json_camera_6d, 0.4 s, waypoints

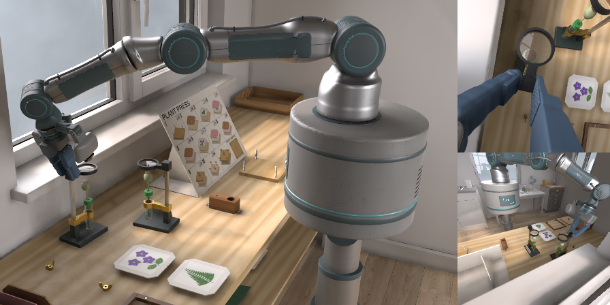R -418 56 1576, 18 74 65, 86 20 -46, 21. Camera 882, 3 -92 -38
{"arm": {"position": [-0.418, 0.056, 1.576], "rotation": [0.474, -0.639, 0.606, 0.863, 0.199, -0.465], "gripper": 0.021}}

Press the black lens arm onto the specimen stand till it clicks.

{"arm": {"position": [-0.418, 0.066, 1.581], "rotation": [0.473, -0.641, 0.604, 0.863, 0.200, -0.464], "gripper": 0.000}}
